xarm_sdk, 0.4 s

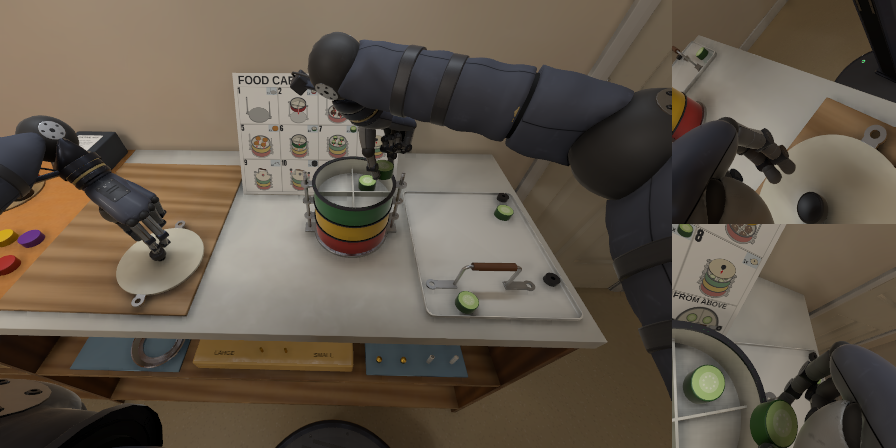R 573 19 1063, -10 -18 -98, 87 -49 0, 20, tips 15 22 124, 15 70 126, 7 45 62, -10 43 56, -22 42 51. L 392 464 942, 0 0 -100, 21 98 0, 43, tips 15 -18 124, 24 -76 125, 6 -76 125, -10 -40 66, -21 -39 60. Base. Head 12 48. Camera 127 17 1382, 66 14 -74, 21 -98 0
right.set_servo_cartesian([573.0, 19.3, 1062.7, 179.9, 12.2, 60.5])
right.set_gripper_position(179)
right.move_thumb(15.0, 22.4, 124.5)
right.move_index(15.2, 70.2, 125.5)
right.move_middle(6.7, 45.1, 62.5)
right.move_ring(-10.1, 42.5, 55.8)
right.move_little(-21.8, 42.0, 50.5)
left.set_servo_cartesian([391.9, 464.4, 941.9, -179.8, -0.2, 168.0])
left.set_gripper_position(383)
left.move_thumb(15.3, -17.8, 124.2)
left.move_index(23.6, -76.1, 125.3)
left.move_middle(6.2, -76.1, 125.0)
left.move_ring(-10.2, -40.3, 66.4)
left.move_little(-21.5, -39.1, 60.0)
base.move(0.0, 0.0, 0.0)
head.move(12.0, 47.9)

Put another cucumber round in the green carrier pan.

right.set_servo_cartesian([555.4, 37.7, 1061.3, 180.2, 12.5, 56.6])
right.set_gripper_position(44)
right.move_thumb(16.0, 34.8, 122.3)
right.move_index(16.8, 57.3, 122.6)
right.move_middle(6.7, 45.1, 62.4)
right.move_ring(-10.3, 42.8, 55.6)
right.move_little(-21.4, 42.1, 50.4)
left.set_servo_cartesian([392.1, 464.1, 942.2, -179.8, -0.1, 168.0])
left.set_gripper_position(387)
left.move_thumb(15.4, -17.5, 124.2)
left.move_index(23.5, -76.2, 125.3)
left.move_middle(6.2, -76.5, 124.9)
left.move_ring(-10.2, -40.4, 66.5)
left.move_little(-20.8, -38.9, 59.5)
